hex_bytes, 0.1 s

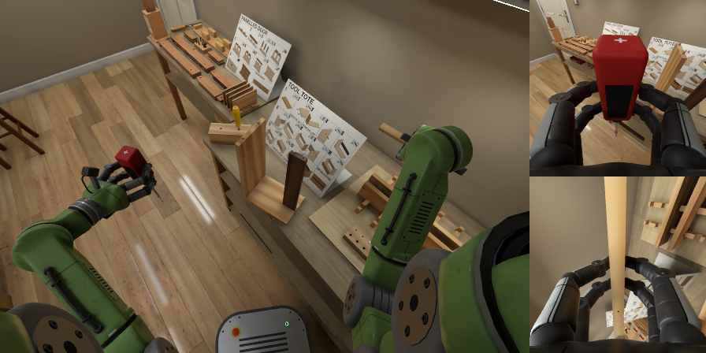R 404 492 426, 42 66 63, -48 75 -47, 9, tips 19 -11 146, 18 13 146, -18 13 146, -18 -12 146. L -330 520 365, 28 35 89, 95 0 -30, 35, tips 19 25 146, 18 -25 145, -18 -25 145, -18 25 146. Base. Camera 1658, 0 83 55, 100 0 0

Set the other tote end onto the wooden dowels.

8047FE805800800800FFF8008008008008008008008008008008008008028068038037FB807D7F8008008008008008008008008008008008007E38BF7D9
